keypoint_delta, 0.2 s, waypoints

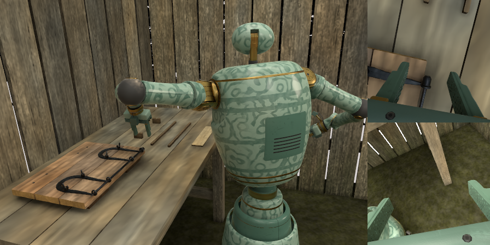R 637 721 1665, -78 54 31, 44 13 89, 110. L -213 520 1321, 9 96 28, 94 1 -33, 57. Base. Camera 1448, -2 34 94, 100 5 0

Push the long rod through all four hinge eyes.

R500500500 L497467528508499498494499505 B500500500
